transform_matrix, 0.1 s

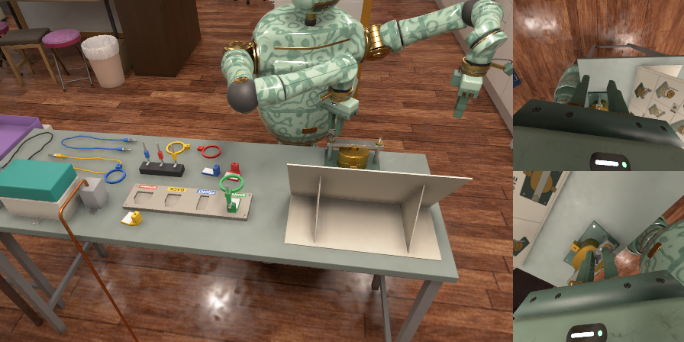R 359 14 162, 0 -2 -100, -83 -56 1, 16. L 454 348 245, 0 1 -100, 83 -56 -1, 33. Base. Camera 1248 -367 855, -73 10 -67, 18 98 -4
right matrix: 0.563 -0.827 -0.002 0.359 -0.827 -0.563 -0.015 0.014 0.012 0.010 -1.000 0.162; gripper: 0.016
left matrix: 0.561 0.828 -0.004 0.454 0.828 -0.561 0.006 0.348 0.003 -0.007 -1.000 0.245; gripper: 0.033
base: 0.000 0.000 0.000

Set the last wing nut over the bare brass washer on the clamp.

right matrix: 0.817 -0.577 0.008 0.366 -0.577 -0.817 -0.004 0.049 0.009 -0.002 -1.000 0.165; gripper: 0.000
left matrix: 0.560 0.829 -0.005 0.454 0.829 -0.559 0.005 0.348 0.002 -0.007 -1.000 0.245
